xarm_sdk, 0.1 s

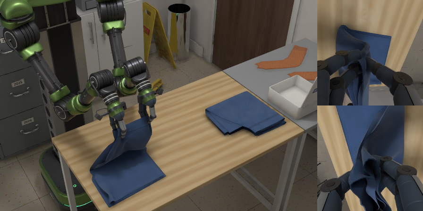R 644 -58 986, 20 5 -98, -98 2 -19, 0, tips 0 -9 146, 12 7 148, -12 6 148. L 646 75 991, 19 -5 -98, 98 6 19, 0, tips 0 -4 142, 12 -21 144, -12 -9 149. Base. Camera 1819 -650 2158, -66 43 -62, 55 83 -1
right.set_servo_cartesian([644.0, -58.1, 986.2, -168.8, 2.9, -90.6])
right.set_gripper_position(0)
right.move_thumb(0.0, -8.8, 146.2)
right.move_index(11.5, 6.8, 147.6)
right.move_middle(-11.5, 5.9, 147.7)
left.set_servo_cartesian([646.2, 75.1, 990.7, 169.1, 3.7, 93.0])
left.set_gripper_position(0)
left.move_thumb(0.0, -3.8, 142.5)
left.move_index(11.5, -20.9, 143.5)
left.move_middle(-11.5, -9.3, 149.5)
base.move(0.0, 0.0, 0.0)

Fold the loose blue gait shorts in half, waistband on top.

right.set_servo_cartesian([667.9, -57.8, 965.8, -169.5, 2.7, -90.6])
right.move_thumb(0.0, 19.3, 130.0)
right.move_index(11.5, -15.1, 135.9)
right.move_middle(-11.5, -16.9, 135.1)
left.set_servo_cartesian([670.8, 76.2, 969.7, 169.9, 3.8, 93.0])
left.move_thumb(0.0, -21.6, 130.0)
left.move_index(11.5, -19.9, 143.5)
left.move_middle(-11.5, 19.0, 134.9)
base.move(0.0, -0.1, 0.0)
